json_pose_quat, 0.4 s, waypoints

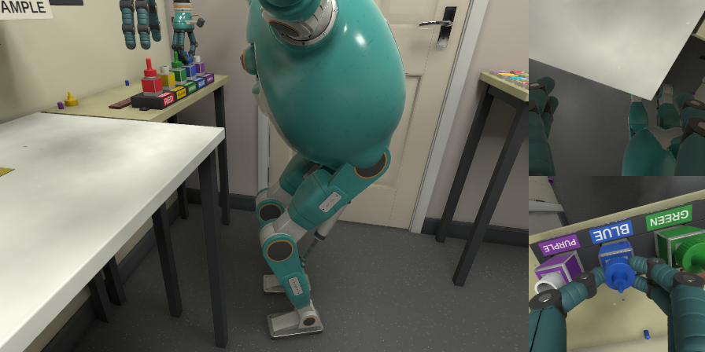R 366 -347 906, 0 0 -100, 48 88 -1, 23, tips 0 -19 144, 12 20 146, -12 21 146. L 358 240 1015, 0 0 -100, 0 -100 0, 126, tips 0 75 145, 12 -74 147, -12 -74 147. Base. Camera 210 879 1056, -9 -88 -46, -100 10 1
{"right": {"position": [0.366, -0.347, 0.906], "rotation": [0.001, -0.248, -0.969, 0.003], "gripper": 0.023, "thumb": [0.000, -0.019, 0.144], "index": [0.012, 0.020, 0.146], "middle": [-0.012, 0.021, 0.146]}, "left": {"position": [0.358, 0.240, 1.015], "rotation": [0.000, 1.000, 0.001, 0.000], "gripper": 0.126, "thumb": [0.000, 0.075, 0.145], "index": [0.012, -0.074, 0.147], "middle": [-0.012, -0.074, 0.147]}, "base": [0.000, 0.000, 0.000]}

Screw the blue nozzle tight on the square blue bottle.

{"right": {"position": [0.367, -0.347, 0.906], "rotation": [0.002, -0.311, -0.950, 0.003], "gripper": 0.008, "thumb": [0.000, 0.012, 0.127], "index": [0.012, -0.004, 0.135], "middle": [-0.012, -0.004, 0.135]}, "base": [0.000, 0.000, 0.001]}
